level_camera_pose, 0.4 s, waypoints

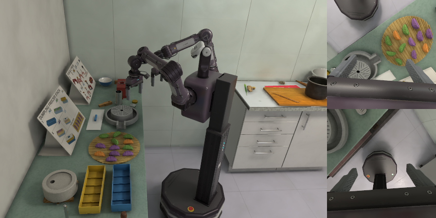R 0 812 1822, 0 100 -1, 54 0 84, 110. L -136 736 1444, 0 100 -1, -54 0 -84, 110. Base. Camera 1055, 3 50 87, 100 -6 0
R500703706500600499554500584110 L466684611500600499446500416110 B500500500

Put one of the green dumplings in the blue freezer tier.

R500703704500600500554500584110 L466684609500600500446500416110 B499501501
